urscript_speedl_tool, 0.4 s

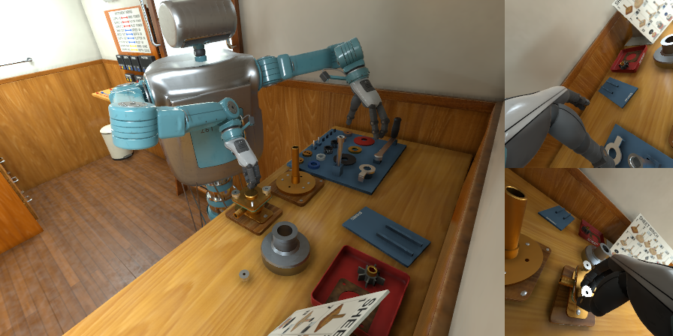R -50 459 648, 0 100 1, 43 1 -90, 16, tips 15 31 124, 25 61 125, 6 62 124. L 302 345 721, 0 100 0, -44 0 90, 96, tips 15 12 123, 24 -106 124, 6 -106 125. Base. Camera 1397, -5 54 84, 100 9 0

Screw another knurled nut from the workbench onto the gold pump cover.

speedl(in_tool([-0.002, -0.002, 0.000, 0.02, 0.02, 2.04]), a=5) # right
rq_move(252) # right
set_thumb([0.000, 0.000, 0.000]) # right
set_index([0.000, 0.000, 0.000]) # right
set_middle([0.000, 0.000, 0.000]) # right
speedl(in_tool([0.000, 0.000, 0.000, 0.00, 0.00, 0.00]), a=5) # left
rq_move(0) # left
set_thumb([0.000, 0.000, 0.000]) # left
set_index([0.000, 0.000, 0.000]) # left
set_middle([0.000, 0.000, 0.000]) # left
set_base([0.000, 0.000, 0.000])
